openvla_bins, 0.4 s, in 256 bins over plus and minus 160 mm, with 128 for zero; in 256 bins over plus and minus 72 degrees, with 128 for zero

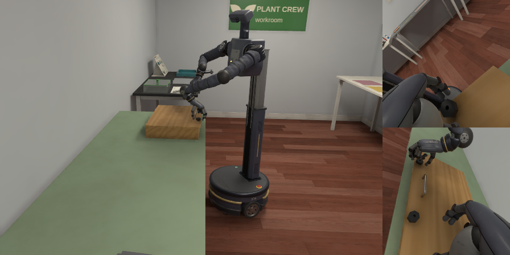R 45 -284 2515, -2 94 33, -54 27 -80, 61, tips 15 9 125, 23 85 126, 6 85 125, -10 40 66, -21 39 60. L 52 -69 2212, -1 94 33, -98 -7 16, 52, tips 15 -13 124, 24 -80 125, 6 -80 125, -10 -40 66, -21 -39 59. Base. Camera 1588, 2 -94 -33

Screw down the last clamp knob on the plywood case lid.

128 128 128 128 128 128 164 128 128 128 128 128 128 128 128 128 128 128 128 128 128 128 129 128 128 129 70 108 138 128 128 128 128 128 128 128 128 128 128 128 128 128 128 128 128 128 128
